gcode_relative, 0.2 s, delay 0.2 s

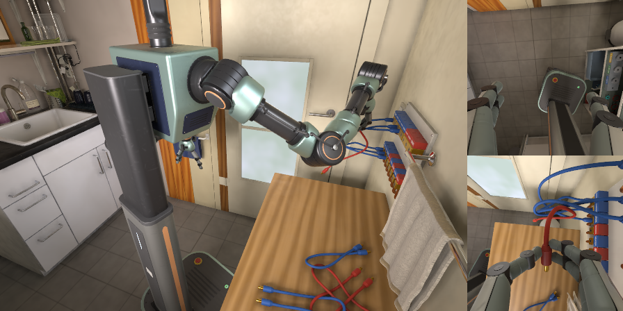R 584 -435 1142, 35 14 -92, 48 -87 5, 9, tips 0 -12 144, 12 14 146, -12 15 146. L 273 255 837, 0 0 -100, 25 -97 0, 126, tips 0 75 145, 12 -74 147, -12 -74 147. Base. Camera -367 -660 1523, 64 58 -51, 67 -75 -2

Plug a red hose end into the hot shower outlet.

T1 G91 G1 X1.3 Y-12.6 Z4.0 A-4.0 B-3.4 C12.9 S0.0
T2 G91 G1 X0.1 Y-0.3 Z0.1
